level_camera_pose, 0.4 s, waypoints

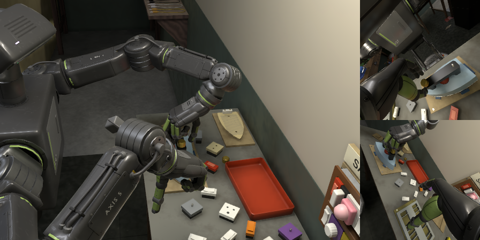R 9 571 591, -1 100 0, 72 0 70, 96, tips 15 -12 123, 23 106 124, 6 106 125, -10 40 66, -21 39 60. L 21 644 885, -1 100 -1, 99 1 13, 37, tips 15 -21 124, 24 -73 126, 6 -73 125, -10 -40 66, -22 -39 60. Base. Camera 782, 1 55 84, 100 -3 0
R502643398499600500572500570096t500500500i500500500m500500500r500500500l500500500 L505661471499600499599501513037t500500500i500500500m500500500r500500500l500500500 B500500500

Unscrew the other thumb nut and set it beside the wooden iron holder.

R502642398500600500571500570096 L505662472500600500594500467036t500499500i500500499
